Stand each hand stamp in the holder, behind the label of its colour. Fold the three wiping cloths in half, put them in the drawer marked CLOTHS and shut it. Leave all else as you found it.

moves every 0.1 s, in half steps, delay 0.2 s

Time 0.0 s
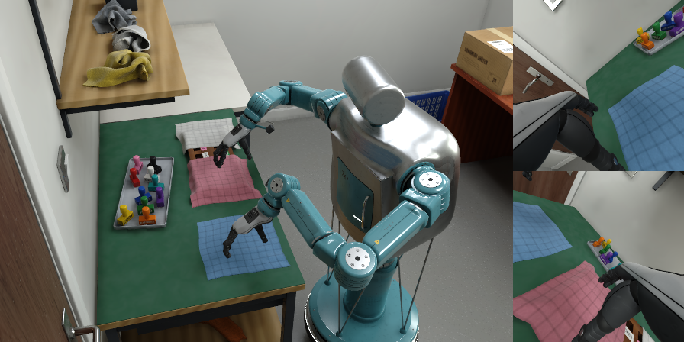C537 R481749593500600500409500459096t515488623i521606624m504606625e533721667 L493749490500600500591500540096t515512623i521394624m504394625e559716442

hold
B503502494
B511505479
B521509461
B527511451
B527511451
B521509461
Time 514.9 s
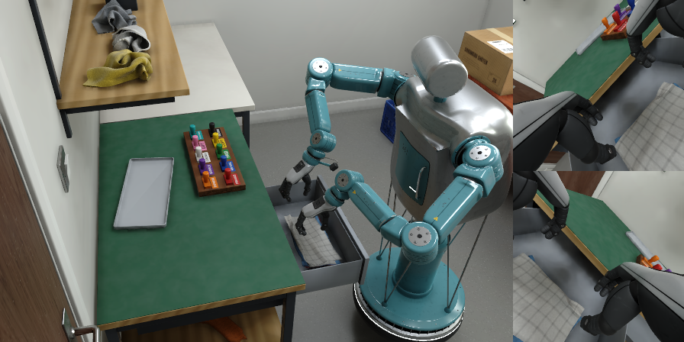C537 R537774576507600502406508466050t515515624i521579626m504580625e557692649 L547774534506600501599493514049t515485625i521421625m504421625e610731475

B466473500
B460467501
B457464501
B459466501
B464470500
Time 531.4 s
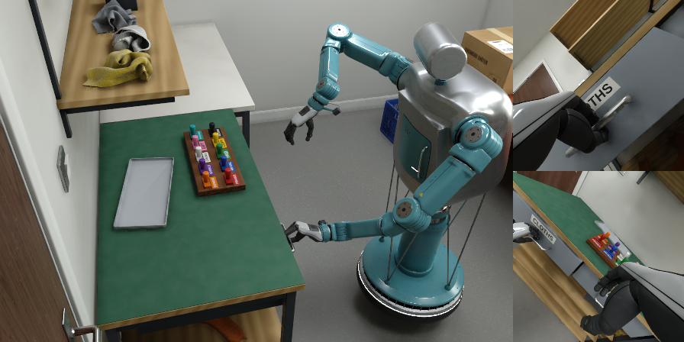C537 R542754635500600500405500468050t515515624i521579626m504580625e581683711 L523804548417552479551585512000t514461623i520455624m505455621e624756530

L484500495
L484500495
L484500495
L484500495
L486500495
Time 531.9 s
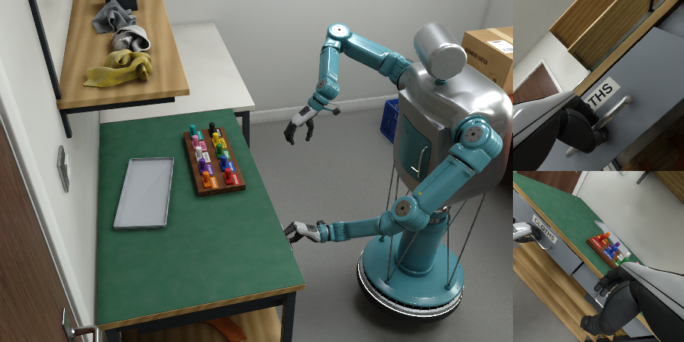C537 R542754635500600500405500468050t515515624i521579626m504580625e581683711 L522804547417553480551585512000t514461623i520455624m505455621e623755532

L486500495
L484500495
L484500495
L486500495
L486500495
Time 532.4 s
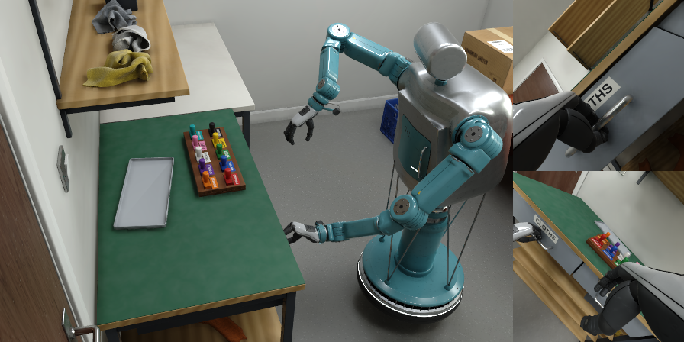C537 R542754635500600500405500468050t515515624i521579626m504580625e581683711 L520804547417552480551585512000t514461623i520455623m505455621e622755533

hold
hold
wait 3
L488500497
L486500495
hold
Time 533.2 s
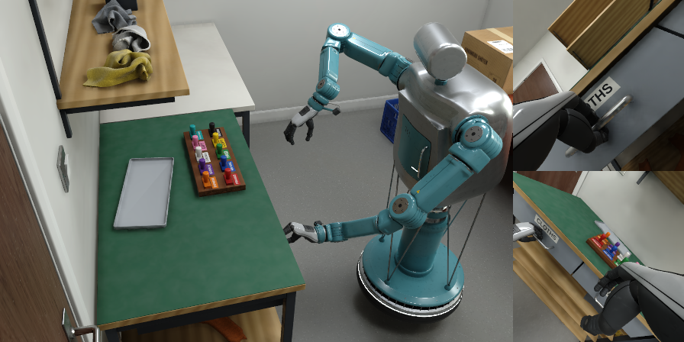C537 R542754635500600500405500468050t515515624i521579626m504580625e581683711 L519804547417552480551585512000t514461623i520455624m505455621e621755534

L486502495
hold
L486500495
L484500495
L481500493t506470486
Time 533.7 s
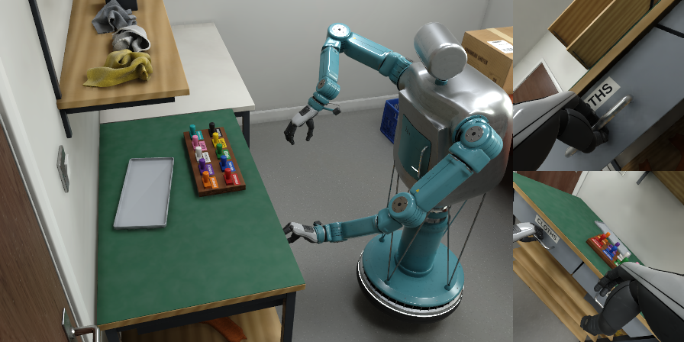C537 R543754635500600500405500468050t515515624i521579626m504580625e581683711 L519804547417552479551585512000t513461623i520455623m505456621e621755535

hold
L498502500m500501500
hold
hold
hold
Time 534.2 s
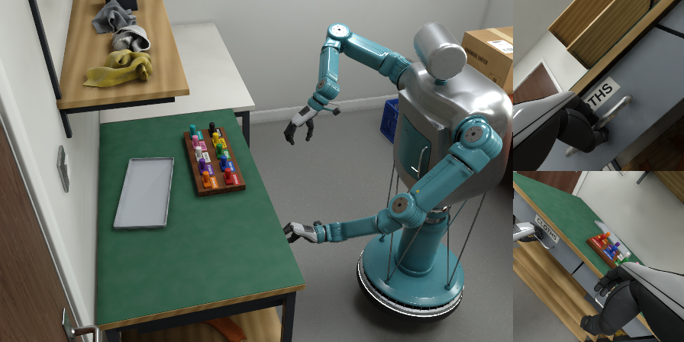C537 R542754635500600500405500468050t515515624i521579626m504580625e581683711 L519804547417552479551585512000t513460623i520455624m505455621e621755535

hold
hold
L496498498t506466483i498520489m500504498
L498498498t507463480i498522487m500505497
L500496498t507463479i498523486m500506497
L504494500t507463478i497523486
